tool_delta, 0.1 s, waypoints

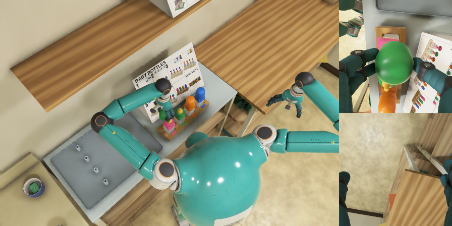R 573 1172 693, 0 100 0, -88 0 48, 126, tips 0 -75 146, 12 74 147, -12 74 147. L -9 1238 698, 1 100 -1, -70 2 71, 42, tips 0 29 145, 12 -30 146, -12 -30 146. Base. Camera 1453, 1 87 49, 100 -2 0

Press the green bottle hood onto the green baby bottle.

R500501500500500500500 L423488501498501500485t500471489i500524493m500525493 B500500500
